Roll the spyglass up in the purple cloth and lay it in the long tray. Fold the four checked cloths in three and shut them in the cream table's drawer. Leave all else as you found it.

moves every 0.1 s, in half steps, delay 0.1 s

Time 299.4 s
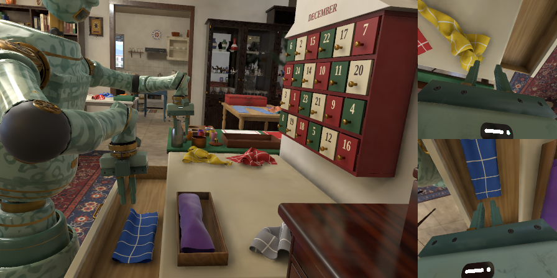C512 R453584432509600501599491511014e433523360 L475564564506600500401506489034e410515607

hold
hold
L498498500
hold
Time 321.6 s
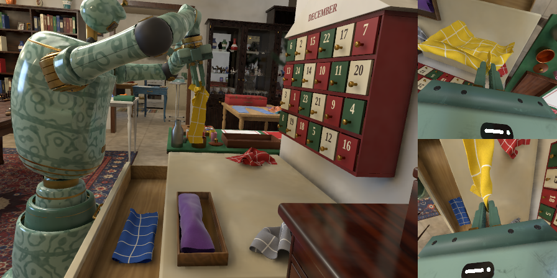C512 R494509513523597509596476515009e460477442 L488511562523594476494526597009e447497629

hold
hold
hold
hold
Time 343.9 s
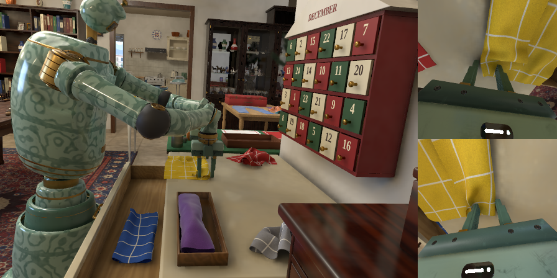C512 R503590508500600500599500512037e461530446 L498591570500600500401500489038e444532621

hold
R498502500500500500490 L496504500500500500482
R498502500500500500490
R498500500500500500490
R498502500500500500490 L498504500
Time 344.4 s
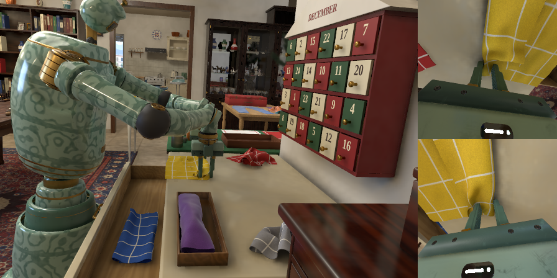C512 R503590508500600500599500511024e461530446 L498591569499600500401499489020e445532621

hold
hold
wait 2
R498502500500500500491 L498504500500500498490
R498502500500500500491 L498504500500500498490
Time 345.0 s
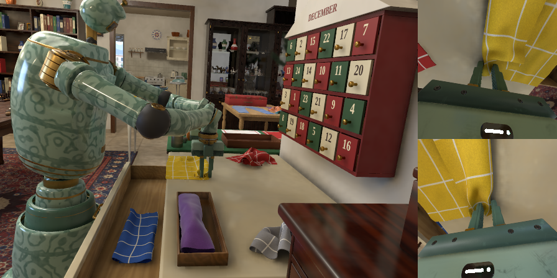C512 R503590508500600500599500511010e461530446 L498591569499600500401499489020e445532621

R498502500500500500495 L496504500500500500493
R498502500500500498495 L498504502500500500494
L498504502
hold
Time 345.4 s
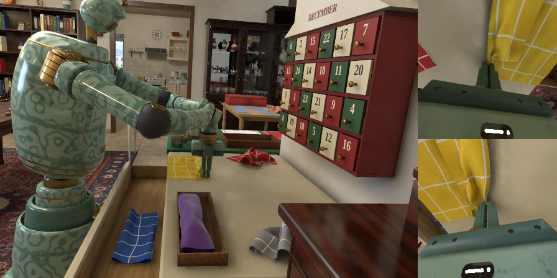C512 R503590508500600500599500511005e461530446 L498591569500600500401500489003e445532621

hold
R496502500500500500490
hold
hold
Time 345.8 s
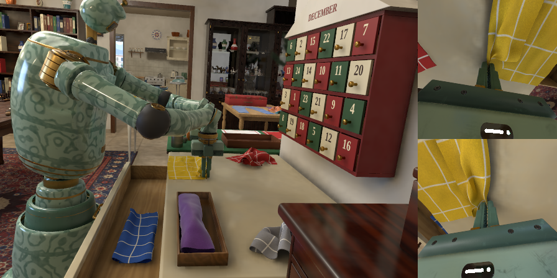C512 R503590508500600500599500511004e461530446 L498591569500600500401500489003e445532621

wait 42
R498494498 L496496502
R498484498 L494484501
R496464500 L490466501
R494448499 L484450500500500498500
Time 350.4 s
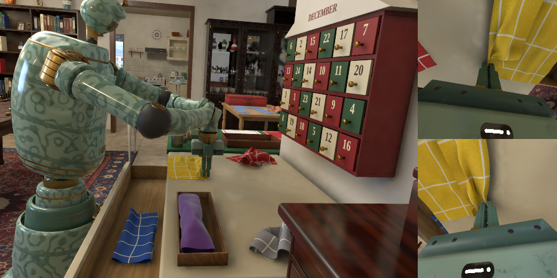C512 R503587508500600500599500511004e462528445 L498589569500600500401500489003e445530622

R490440499500500498500 L482440498500500496500
R486440496500500496500 L480438498500500496500
R478440497501500494500 L478438497500500496500
R472440497501500494500 L474440499500500496500
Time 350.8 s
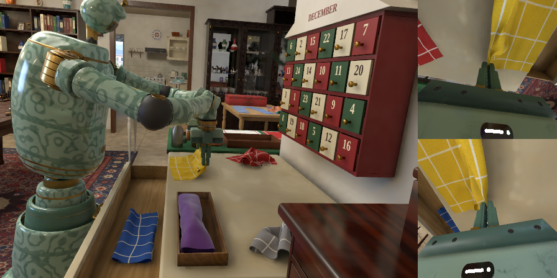C512 R501575507503600500599497511004e463521442 L494576569503600500401503489003e445523627

R470442496500500496500 L470444498500500496500
R468444494500500498500 L468446498500500496500
R464446494500500498500 L464446496
R460448495 L460446497502500498500e504478500
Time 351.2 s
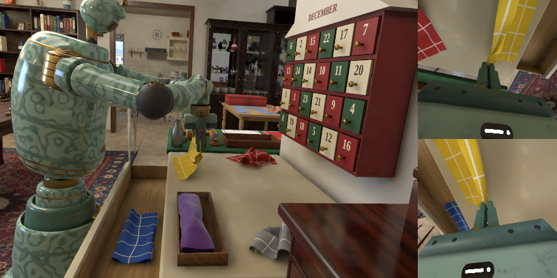C512 R495563506506600501599494511004e462513438 L489564569506600500401506489003e445515631

R456450495 L456448497
R454452495500500500500 L454452495
R452456494 L452458494
R448462494 L448462494
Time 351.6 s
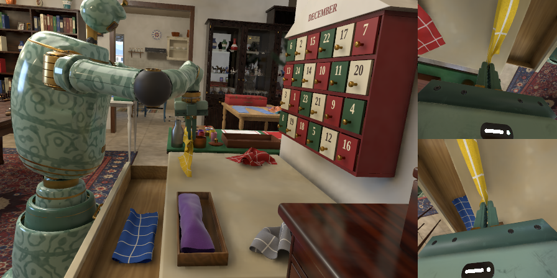C512 R486552505507600501599493511004e461505434 L480554568507600501401507489003e444507633

R446466494 L444468493500500502500
R447472492500500502500 L446474494
R457482493e500500502 L457482493500500504500
R470490496500500504500 L470488494
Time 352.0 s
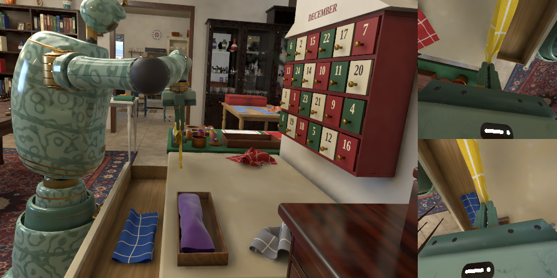C512 R476546504507600501599493511004e460499431 L470547567507600500401507489003e443501635

R486496498 L484496498
hold
R496500500
hold
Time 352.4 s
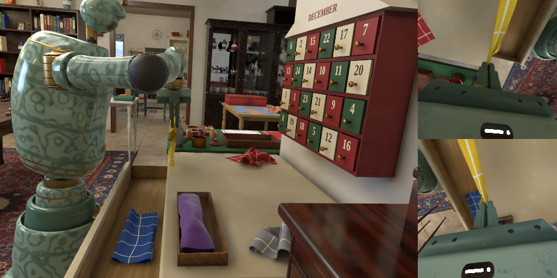C512 R474545503505600501599495511004e460499431 L467546567505600500401505489003e443500635

hold
hold
hold
hold
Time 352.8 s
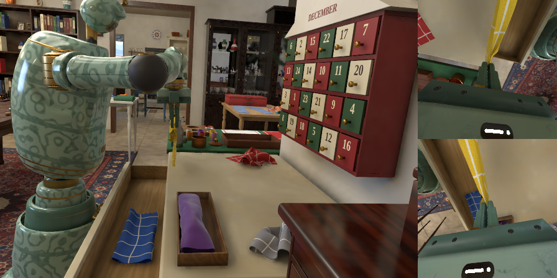C512 R474545503505600501599495511004e460499431 L467546567505600500401505489003e443500635

hold
hold
hold
hold
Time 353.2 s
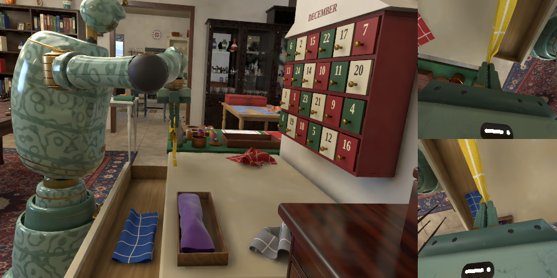C512 R474545503505600501599495511004e460499431 L467546567505600500401505489003e443500635

hold
hold
hold
hold
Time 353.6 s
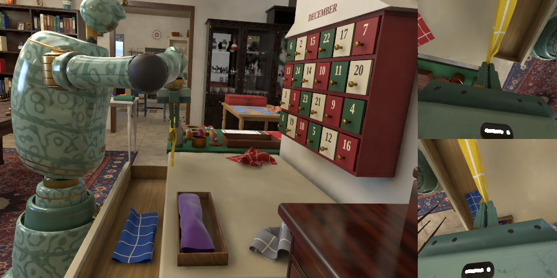C512 R474545503505600501599495511004e460499431 L467546567505600500401505489003e443500635

hold
hold
hold
hold
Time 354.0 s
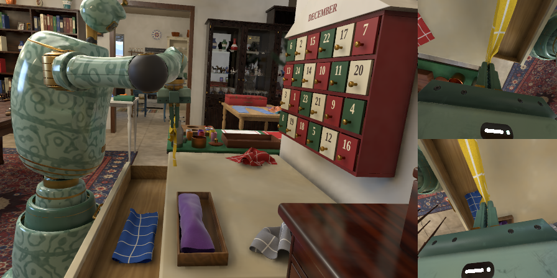C512 R474545503505600501599495511004e460499431 L467546567505600500401505489003e443500635

hold
hold
hold
hold
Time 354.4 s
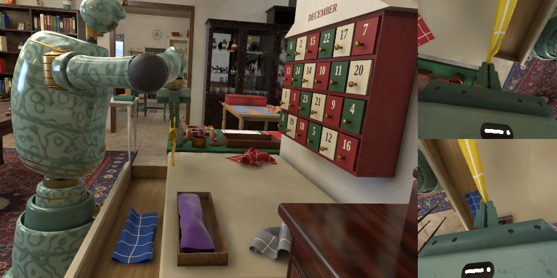C512 R474545503505600501599495511004e460499431 L467546567505600500401505489003e443500635

hold
hold
hold
R486500498 L484500498
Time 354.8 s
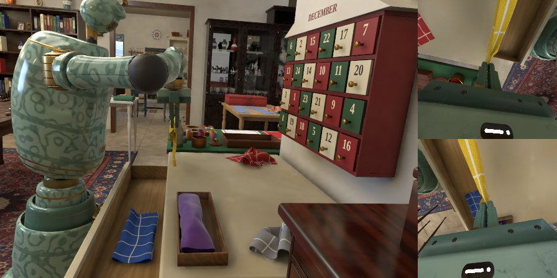C512 R474545503505600501599495511004e460499431 L467546567505600500401505489003e443500635

R472502497498500502500 L470500496500500502500
R452506496497500506500 L448506494499500506500
R434510494499500510500 L432512492499500510500
R424518493499500512500 L425518491499500512500e500524500
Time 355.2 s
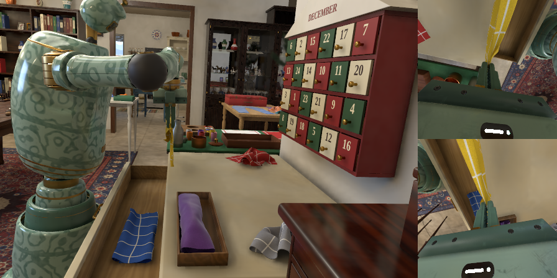C512 R467546503502600500599498511004e459498430 L460547566502600500401502489003e442499636

R425524491498500514500 L423522491498500514500e500530502
R427534491498500514500 L423534491498500514500e500538502
R428544493498500514500 L429542491498500514500e500546498
R432552492498500516500 L433552490500500516500
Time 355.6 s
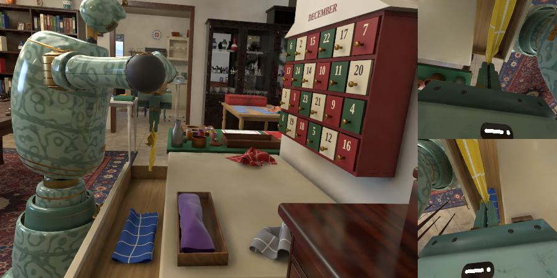C512 R452552501494600500599506511004e459502430 L445553564494600499401493489003e442504636

R434560492498500516500 L437560490500500516500
R440562493499500512500 L441562491498500514500
R446562494499500510500 L446562494499500510500
R452564494499500508500e486570498 L452562494499500508500
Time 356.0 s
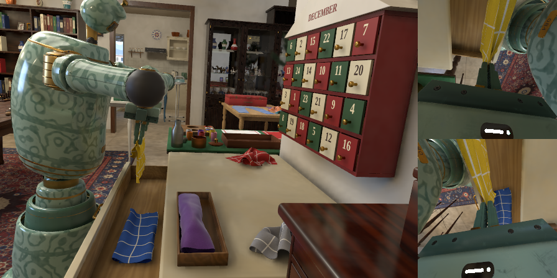C512 R440564500484599499598516511004e458512430 L433565563484599498402483489003e442515635

R458564495499500506500 L459564493
R468560496 L470558494500500502500
R480554498 L482552496e477556505
R496546500498500498500 L496544500500500498500
